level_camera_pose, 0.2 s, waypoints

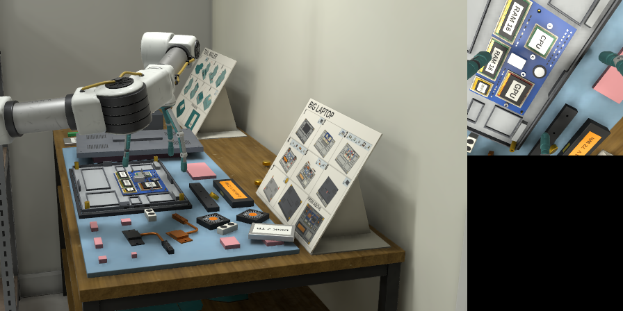R -186 474 1657, 0 100 0, 96 0 29, 164, tips 0 -88 199, 77 44 200, -77 44 199. Base. Camera 553, 0 27 96, 100 -1 0
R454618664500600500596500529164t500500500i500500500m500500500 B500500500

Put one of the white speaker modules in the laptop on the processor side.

R454618661500600500596500528145t500512500i490494500m510494500
